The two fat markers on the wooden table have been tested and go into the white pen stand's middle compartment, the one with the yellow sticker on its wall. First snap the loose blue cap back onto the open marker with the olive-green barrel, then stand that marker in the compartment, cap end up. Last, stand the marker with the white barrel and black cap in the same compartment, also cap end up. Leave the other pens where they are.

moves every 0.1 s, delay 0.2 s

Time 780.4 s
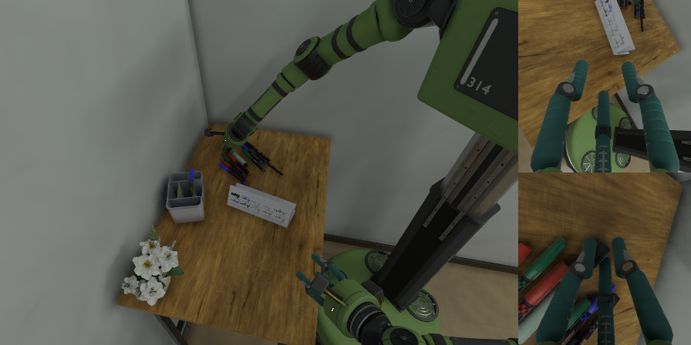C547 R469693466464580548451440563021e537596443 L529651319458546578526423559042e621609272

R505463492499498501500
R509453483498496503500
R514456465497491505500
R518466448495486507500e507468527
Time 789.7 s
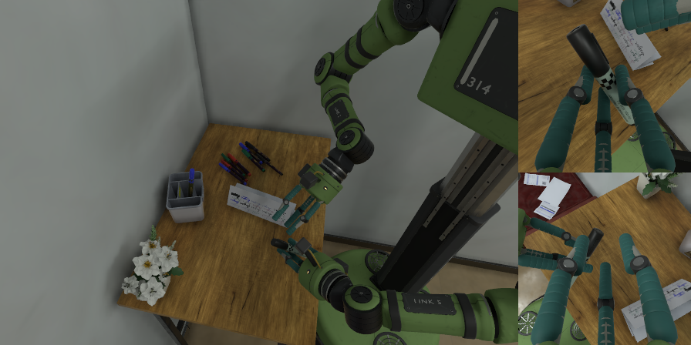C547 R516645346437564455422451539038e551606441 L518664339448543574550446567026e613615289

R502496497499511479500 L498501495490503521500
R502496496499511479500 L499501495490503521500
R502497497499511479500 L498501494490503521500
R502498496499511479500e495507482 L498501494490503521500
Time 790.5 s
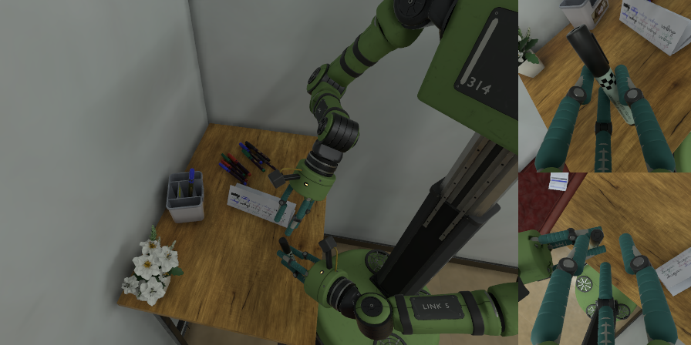C547 R517643343467588467421494561038e546610429 L517666335435531569572497570026e618618295

R502502495498511480500 L499501496492503516500
R502502495498511480500 L499500497493502513500
R501501495499510480500 L499500498
R502502495499510481500
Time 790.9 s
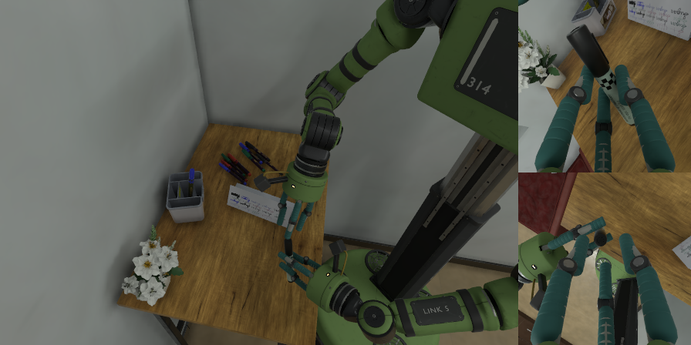C547 R518643342482593468429510569038e544611424 L517666333432525568573516567026e617619298

R501506495499507485500e501504487
R501511495500505490500
R501510496
hold
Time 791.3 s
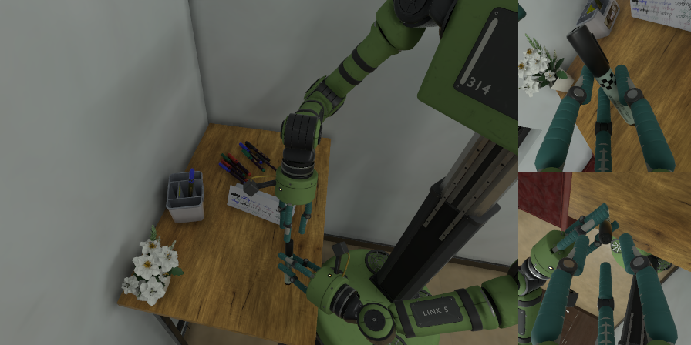C547 R518644340499595468440525576038e544612419 L517666333431524568572521566026e617619298

R500502499
hold
hold
hold
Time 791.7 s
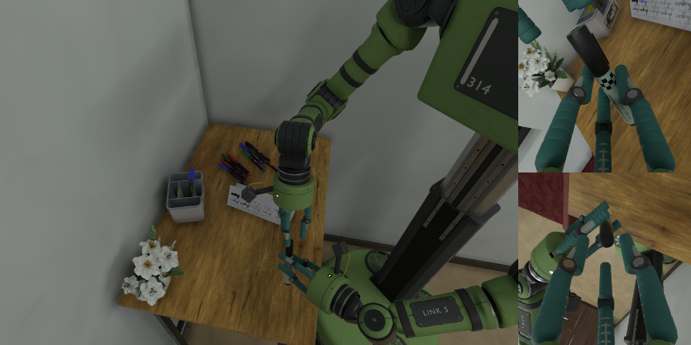C547 R519647339501595468442526577038e545613418 L517666333431524568572521566026e617619298

R499509498
R499517496499500500500
R498524494
R498524494
R499518495
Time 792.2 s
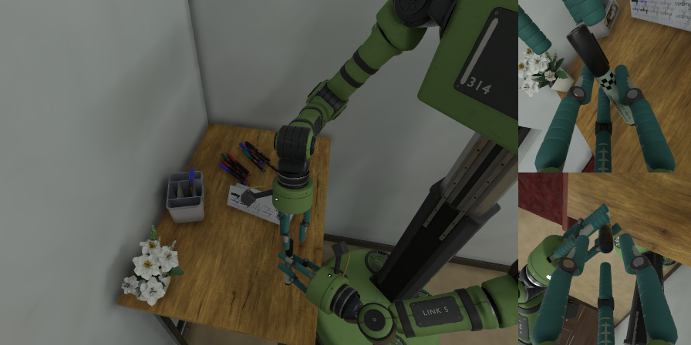C547 R518651338501595468442526577038e545613418 L517666333431524568572521566026e617619298

hold
hold
hold
hold
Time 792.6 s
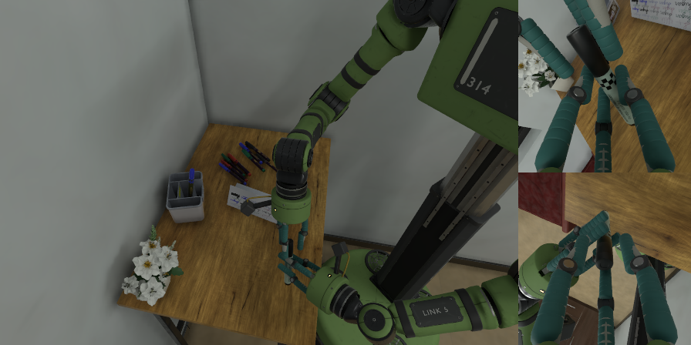C547 R518655337501595468441527577038e546614418 L517666333431524568572521566026e617619298

R499500500500500500462
hold
hold
hold
hold
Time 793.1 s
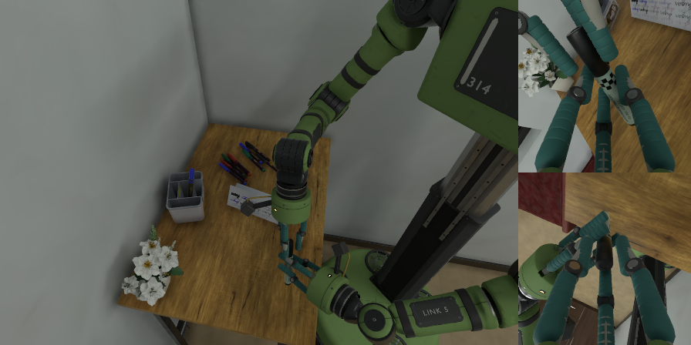C547 R518655337501595468441527577018e546614418 L516666333431524568572521566026e617619298

hold
hold
hold
L501500500500500500516
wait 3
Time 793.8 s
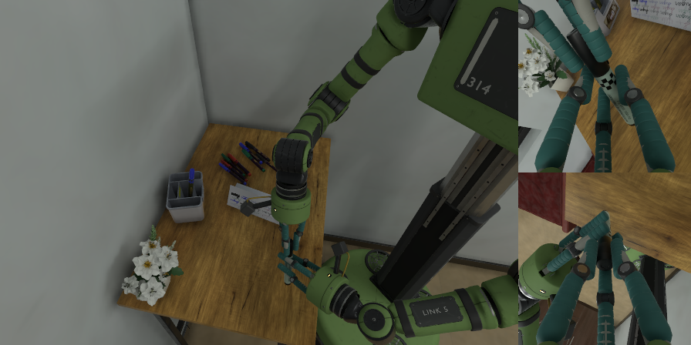C547 R518655337501595468441527577017e546614418 L516666333431524568572521566030e617619298

L503499497
L507497492
R497498503500501500500 L514495485
R492495508501505500500 L521492478
